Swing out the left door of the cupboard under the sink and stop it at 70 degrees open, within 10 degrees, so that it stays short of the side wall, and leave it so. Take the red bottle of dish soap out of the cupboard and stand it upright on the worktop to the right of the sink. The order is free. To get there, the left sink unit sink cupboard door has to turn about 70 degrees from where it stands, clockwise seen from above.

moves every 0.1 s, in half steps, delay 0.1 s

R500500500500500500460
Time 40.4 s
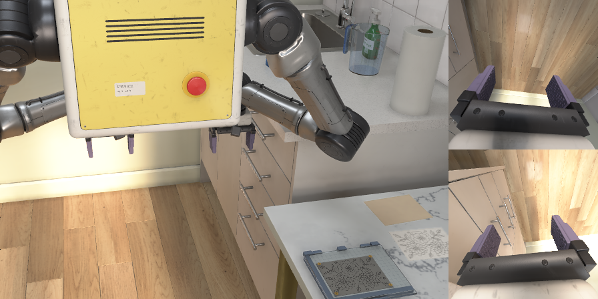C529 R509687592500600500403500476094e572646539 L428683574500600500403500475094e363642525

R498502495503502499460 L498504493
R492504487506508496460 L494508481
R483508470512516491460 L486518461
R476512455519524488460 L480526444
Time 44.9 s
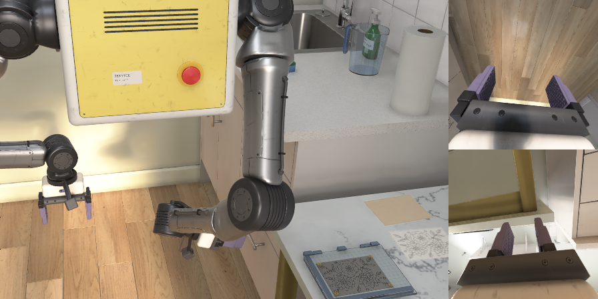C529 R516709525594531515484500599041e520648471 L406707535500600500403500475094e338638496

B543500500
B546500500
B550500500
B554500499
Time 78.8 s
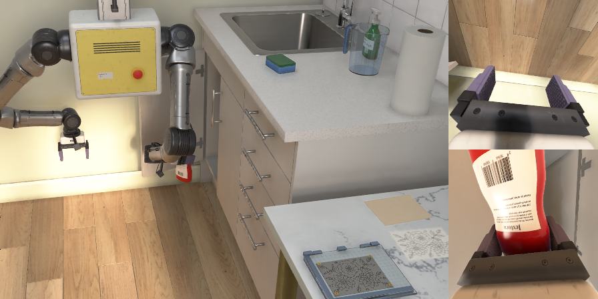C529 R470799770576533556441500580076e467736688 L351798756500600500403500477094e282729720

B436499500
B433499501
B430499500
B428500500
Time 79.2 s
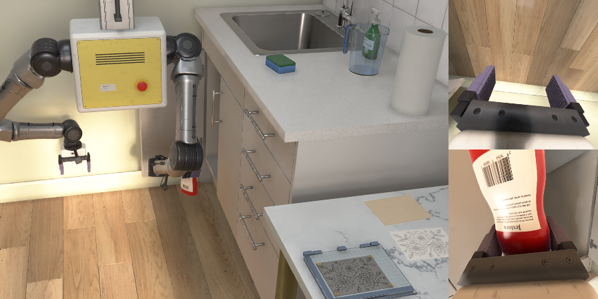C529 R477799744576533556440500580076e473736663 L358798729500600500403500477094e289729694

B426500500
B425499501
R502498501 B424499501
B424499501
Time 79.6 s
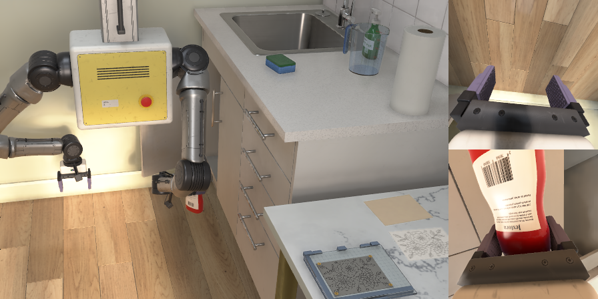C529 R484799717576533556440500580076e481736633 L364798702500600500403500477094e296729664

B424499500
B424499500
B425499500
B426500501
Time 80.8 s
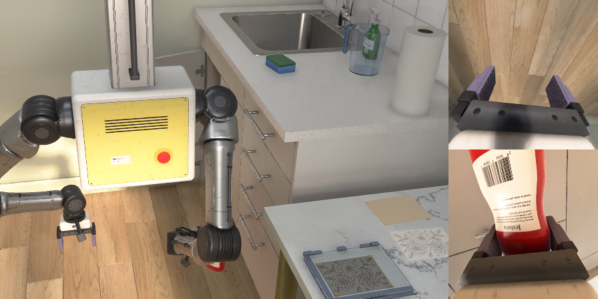C529 R506799629576533556440500580076e502736548 L387798614500600500403500476094e318729579

R500498506 B460500500
B465500500
B471500500
B476500500
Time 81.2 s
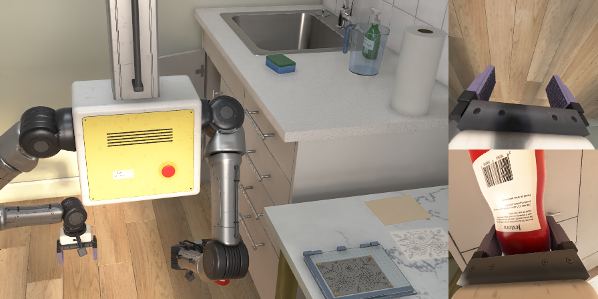C529 R510799614576533557440500580076e507736531 L391798598500600500403500476094e322729562

B482500500
B488500500
hold
hold
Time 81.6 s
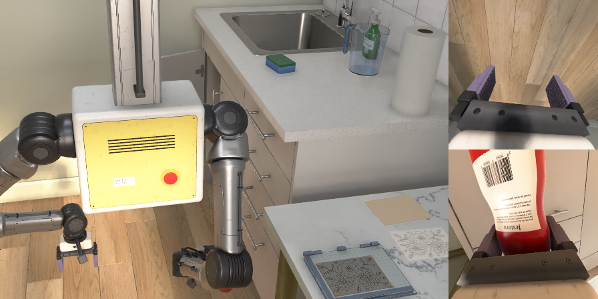C529 R512799607576533557440500580076e509736523 L392798591500600500403500476094e324729554

hold
hold
hold
hold
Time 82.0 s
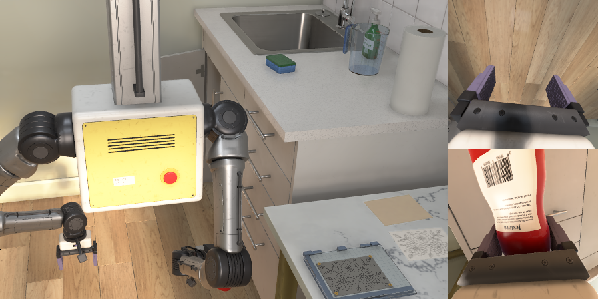C529 R511799608576533557440500580076e509736523 L392798593500600500403500476094e324729554

R494494511
R483488528
R472478554
R463466572
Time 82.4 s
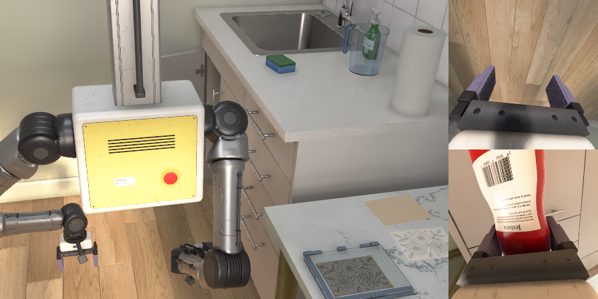C529 R510797611576533557440500580076e507737524 L392798592500600500403500476094e324729554

R461450590500498500500
R461436601500496500500
R468424606502494501500
R474418608502492501500
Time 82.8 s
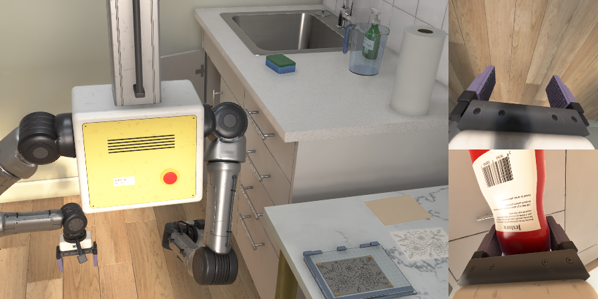C529 R502787630575533558439500579076e500742532 L392798592500600500403500476094e324729554

R479414605500492500500e489532566
R484410603501492498500e509536582
R489408600501490498500e506534585
R491406601502490501500e489528583
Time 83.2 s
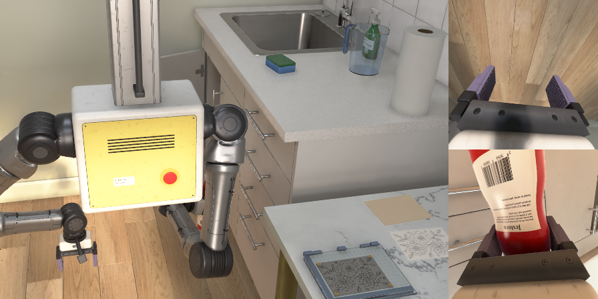C529 R497769652571533562434500575076e497749547 L392798592500600500403500476094e324729554

R492404599502490501500e479522588
R491402597500490500500e477518594
R491404595500490500500
R494400593500488500500
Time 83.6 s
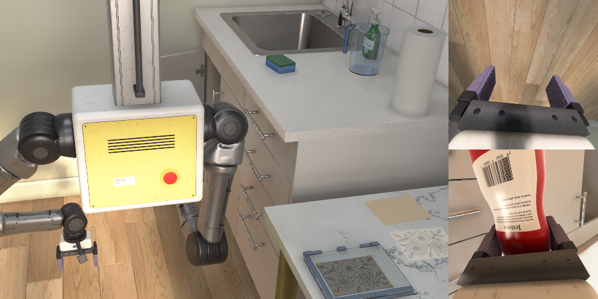C529 R496749672567533567429500571076e494754565 L392798592500600500403500476094e324729554

R497396590502490501500
R497390584502490501500e480494614
R494386575500492500500e479486616
R496380564501492498500
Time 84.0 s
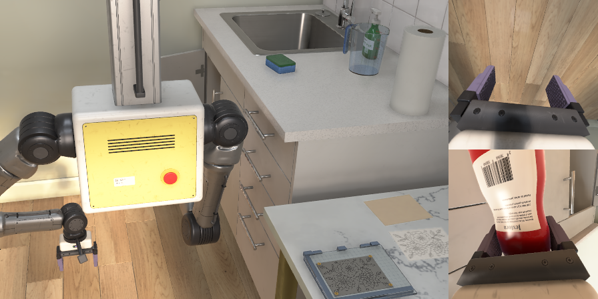C529 R495727691561533572424500565076e489755588 L392798592500600500403500476094e324729554

R498376552
R500372542502494501500
R499368532e469452610
R500364523e471444609
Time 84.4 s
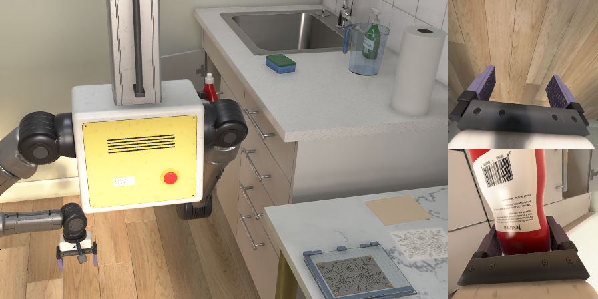C529 R495701701558533574421500562076e482748612 L392798592500600500403500476094e324729554

R502364513e469434604
R502364505500498500500e468426599
R503364499e465416596
R503364497e454404586
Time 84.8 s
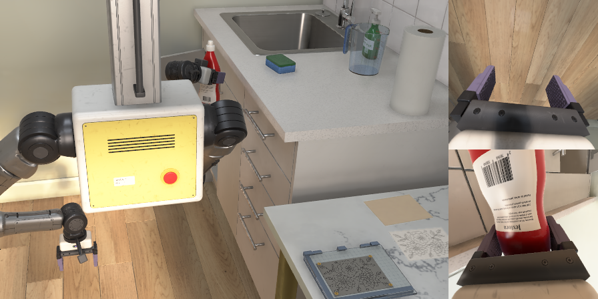C529 R495673703558533575421500561076e476735634 L392798592500600500403500476094e324729554

R501362498
R501362498
R503362499
R508366495503502499500
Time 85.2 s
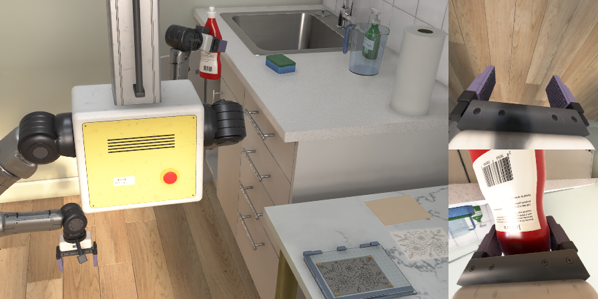C529 R495645703558533575421500561076e468713651 L392798592500600500403500476094e324728554

R530378477503510499500
R556398456502520501500e502404541
R583438434500532500500e498438523
R601476420500540500500e508472513
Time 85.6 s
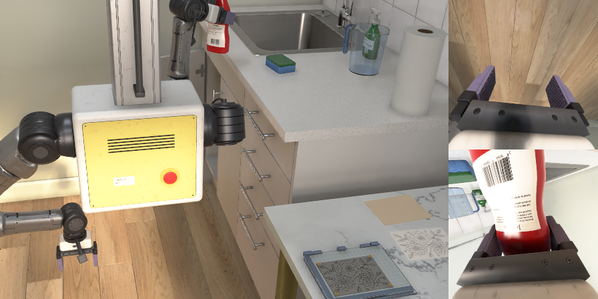C529 R504621697565533569427500569076e467690663 L392798592500600500403500476094e324729554

R610498412500542500500e512492509
R613504411500544500500e529498515
R611504410500544500500e527492514
R611504410500544500500e536488517
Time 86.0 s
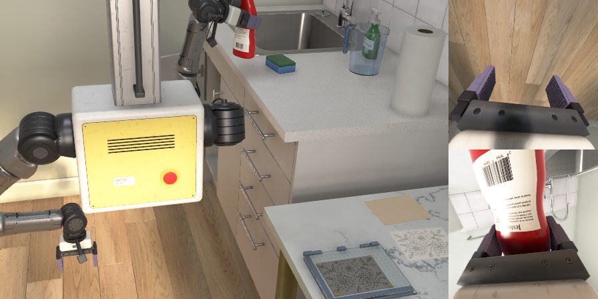C529 R526621678582533546451500587076e469685665 L392798592500600500403500476094e324729554

R608504413500544500500e554490522
R600506417501542498500
R582512432501534498500
R563520448500526500500
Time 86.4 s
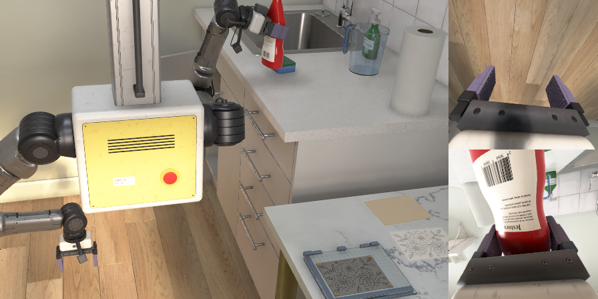C529 R548622660592533520479500598076e480683670 L392798592500600500403500476094e324729554

R539530467500516500500
R519536481501510498500
R507538492
R503532499
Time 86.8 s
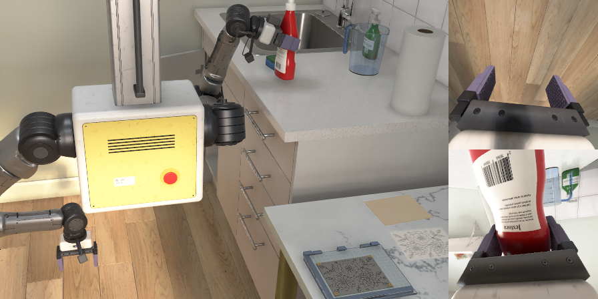C529 R555629654594532510489500599076e487688670 L392798592500600500403500476094e324729554

R502518501
hold
hold
R499498502
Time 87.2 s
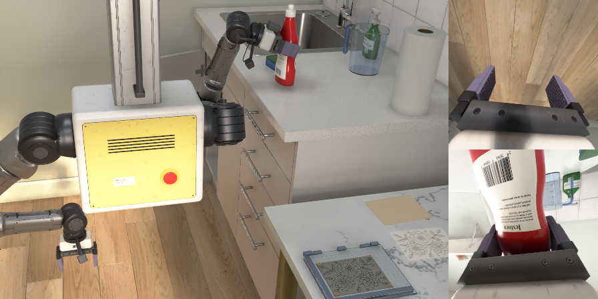C529 R556632654594532510489500599076e487693668 L392798592500600500403500476094e324729554

hold
R500502500
R500506500
R500508500
R500506500
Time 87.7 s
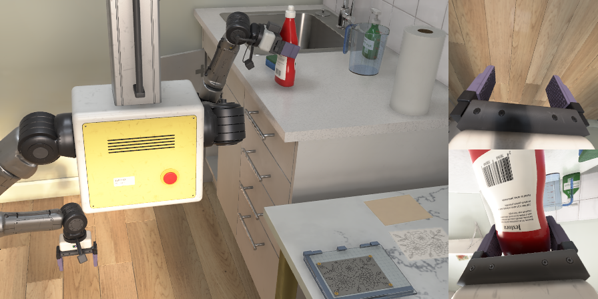C529 R556633654594532510489500599076e487694668 L392798592500600500403500476094e324729554

R500506500
R499508502
R500498500
R500498500
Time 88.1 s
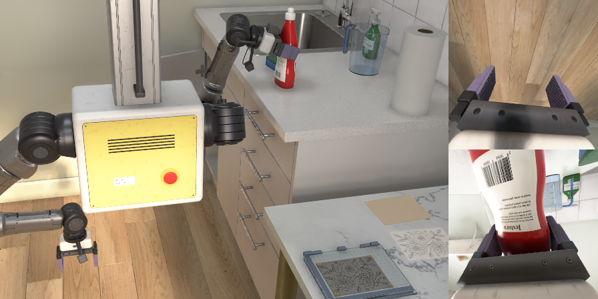C529 R556634654594532510489500599076e487695667 L392798592500600500403500476094e324729554

hold
R499498502
hold
hold
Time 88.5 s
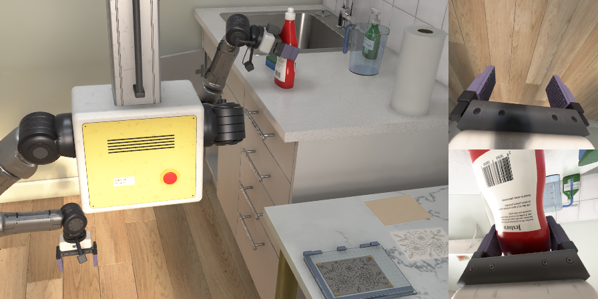C529 R555634654594532510489500599076e487695667 L392798592500600500403500476094e324729554

R500500500500500500518
hold
hold
R499500502
hold
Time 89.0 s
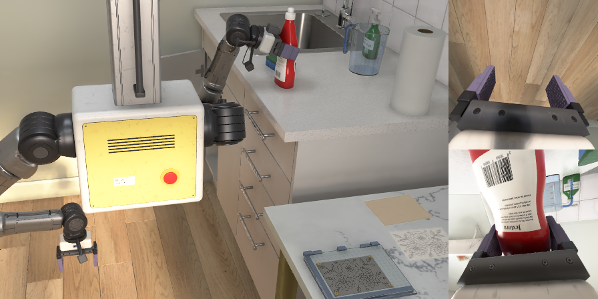C529 R555634654594532510489500599079e487695667 L392798592500600500403500476094e324729554

hold
hold
R492500499
R478498496
